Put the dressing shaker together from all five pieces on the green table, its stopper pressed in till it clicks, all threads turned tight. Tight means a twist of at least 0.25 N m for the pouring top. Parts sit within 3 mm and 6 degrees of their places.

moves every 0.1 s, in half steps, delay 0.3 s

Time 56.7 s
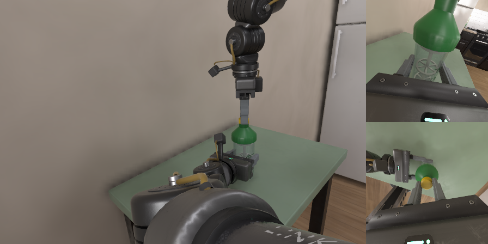C521 R540562406500600500520500598027e595470422 L542590410557517580582500442061e498547297

hold
R498500499
R500504497500500500521 L500504497499500502527
L501504498
R501500498
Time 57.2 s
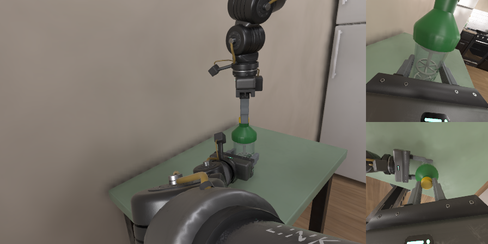C521 R540561406500600500520500598027e594470421 L542590410557516580582500442061e498547297

L500500500
hold
hold
R500498500 L498500499
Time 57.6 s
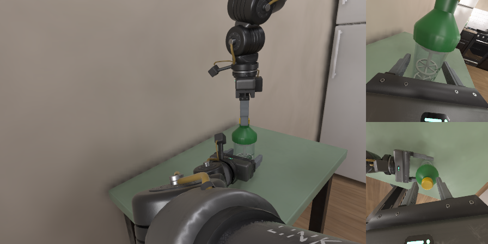C521 R540562406500600500520500598048e594470422 L542590409557517580582500442088e498547297

R500482500 L492496488
R501460498500500500515 L481490472500500500508
R504428495e520456488 L464482448
R512408489500500500518e525446482 L451476430500500500511
R530412473e541450484 L443474421e404470441
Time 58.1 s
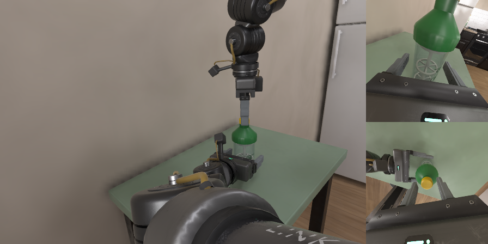C521 R540560406500600500520500598048e595468421 L541590408557517580582500442088e494546295

R548436459e548458485 L447476422e415470443
R551464459e542464485 L462480442
R541484468e529476490 L476488463
R524496483e515490497 L488492483
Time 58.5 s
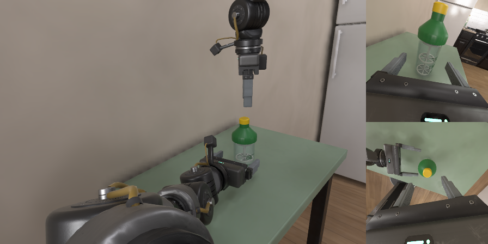C521 R544544403500600500520500598070e603458418 L532586395556518581582500443100e476541284

Re506498499
hold
hold
hold
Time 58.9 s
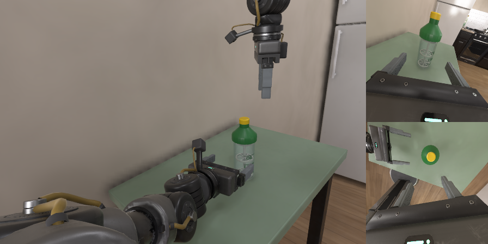C521 R551540397500600500520500598070e607455417 L527583388557518580582500442100e471539280

hold
L500500500
hold
hold
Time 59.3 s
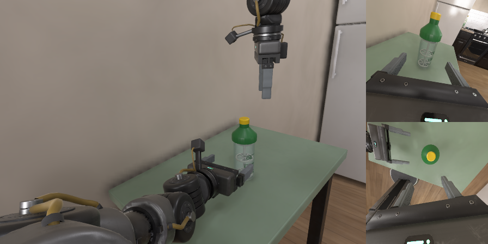C521 R551540397500600500520500598070e607455417 L527583388557517580582500442100e471539280

hold
hold
hold
hold
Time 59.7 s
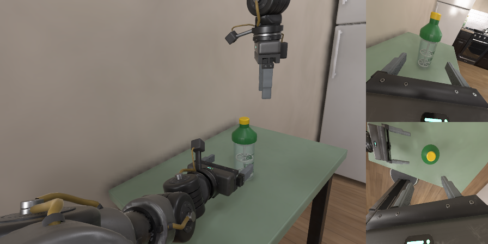C521 R551541397500600500520500598070e607455417 L527583388557517580582500442100e471539280

hold
hold
hold
hold
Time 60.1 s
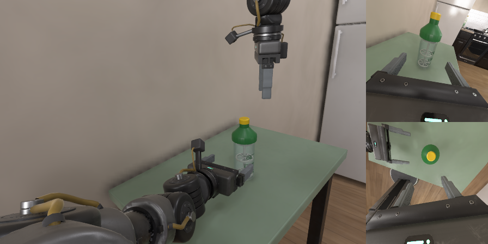C521 R551541397500600500520500598070e607455417 L527583388557517580582500442100e471539280

done
